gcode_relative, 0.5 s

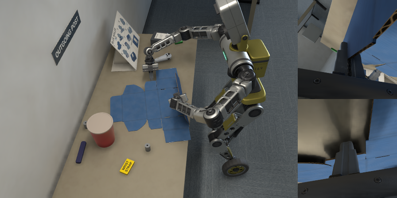R 553 -192 28, 1 54 -84, -100 1 0, 0. L 384 43 80, -25 -76 -60, 94 -3 -35, 3. Base. Camera 572 1340 1501, 1 -68 -73, -99 8 -8

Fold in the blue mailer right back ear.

T1 G91 G1 X0.2 Y30.5 Z25.6 A4.1 B0.2 C0.0 S0.0
T2 G91 G1 X-20.5 Y-6.8 Z-5.5 A5.4 B-16.8 C0.2 S0.0
